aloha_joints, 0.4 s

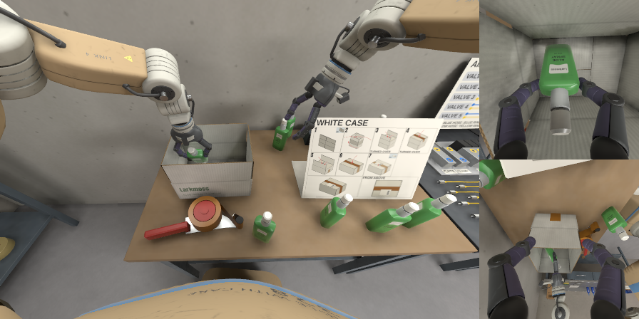R joints 123 9 -136 61 -39 62 -24, 507 -125 271, -5 40 -91, -99 -12 0, 78, tips 0 -47 146, 0 47 147. L joints 115 13 -127 86 -58 16 -100, 486 194 140, 16 2 -99, 13 -99 0, 54, tips 0 36 146, 0 -35 146. Torso joints 556. Base. Head 4 48. Camera 99 6 563, 66 5 -75, 7 -100 0
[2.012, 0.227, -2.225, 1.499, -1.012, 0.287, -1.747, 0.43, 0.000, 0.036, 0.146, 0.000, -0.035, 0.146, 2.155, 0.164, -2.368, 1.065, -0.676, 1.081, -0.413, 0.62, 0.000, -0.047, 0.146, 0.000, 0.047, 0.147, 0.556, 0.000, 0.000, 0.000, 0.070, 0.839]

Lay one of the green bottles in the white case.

[1.891, 0.222, -2.205, 1.413, -1.006, 0.211, -1.805, 0.31, 0.000, 0.020, 0.143, 0.000, -0.012, 0.140, 2.155, 0.164, -2.368, 1.066, -0.676, 1.081, -0.413, 0.62, 0.000, -0.047, 0.146, 0.000, 0.047, 0.146, 0.556, 0.000, 0.000, 0.000, 0.071, 0.839]
